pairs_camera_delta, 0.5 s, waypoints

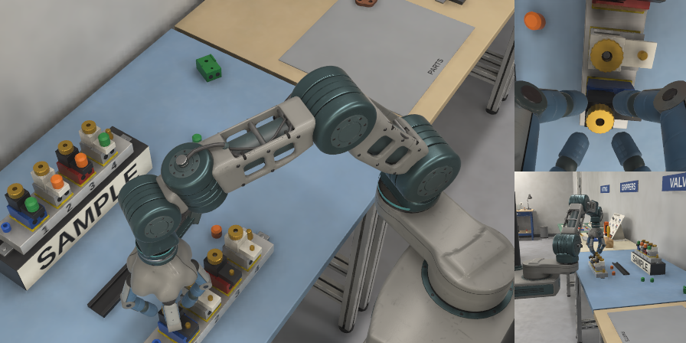R -144 217 1172, 1 64 77, 27 74 -62, 40, tips 0 -29 158, 29 0 157, 0 29 158, -29 0 157. Base. Camera 1149, 0 -64 -77

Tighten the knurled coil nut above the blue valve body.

position x=+0 y=+0 z=+0 rotation rx=-0.4 ry=-43.6 rz=-52.0 grip=-24 thumb thumb_x=+0 thumb_y=+13 thumb_z=+0 index index_x=-12 index_y=+0 index_z=+0 middle middle_x=+0 middle_y=-13 middle_z=+0 ring ring_x=+11 ring_y=+0 ring_z=+0 | base forward=+0 left=+0 turn_left=+0.0
